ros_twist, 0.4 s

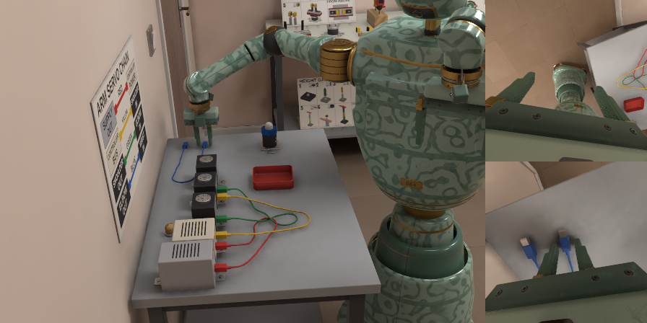R 107 -723 21, -1 1 -100, -48 88 1, 30. L 437 145 347, 0 0 -100, 0 -100 0, 110. Base. Camera 1422 345 829, -73 -50 -47, -54 84 -6

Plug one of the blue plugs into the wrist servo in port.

right_twist: {linear: {x: -0.002, y: 0.000, z: -0.012}, angular: {x: 0.00, y: 0.00, z: 0.00}}
right_gripper: {position: 0.030}
left_twist: {linear: {x: 0.000, y: 0.000, z: 0.000}, angular: {x: 0.00, y: 0.00, z: 0.00}}
left_gripper: {position: 0.110}
cmd_vel: {linear: {x: 0.000, y: 0.000}, angular: {z: 0.000}}
